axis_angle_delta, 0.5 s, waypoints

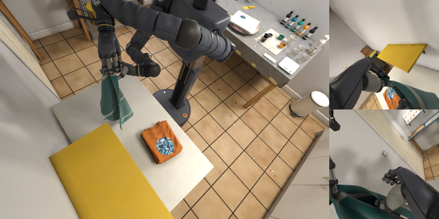R 591 -2 454, 99 8 -9, 8 -100 0, 58, tips 15 11 124, 21 84 125, 4 84 125, -13 84 122, -28 86 109. L 599 63 557, 13 25 -96, -44 -86 -28, 0, tips 12 -42 124, 22 -51 126, 6 -52 126, -13 -47 122, -28 -49 110. Base. Camera 731 473 1040, -37 -27 -89, -77 62 13

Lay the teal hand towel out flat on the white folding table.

right position: 1.5 -0.6 0.0; rotation: 0.06 0.33 0.94 0.1; gripper: 5.8; thumb: 0.0 0.0 0.0; index: 0.0 0.0 0.0; middle: 0.0 0.0 0.0; ring: 0.0 0.0 0.0
left position: -0.1 0.0 0.0; rotation: -0.21 0.02 0.98 0.1; thumb: 0.8 -3.7 -2.1; index: -0.4 2.3 -1.2; middle: -0.1 1.2 -0.7; ring: 0.0 0.0 0.0; little: 0.0 0.0 0.0
base: 0.0 0.0 0.0
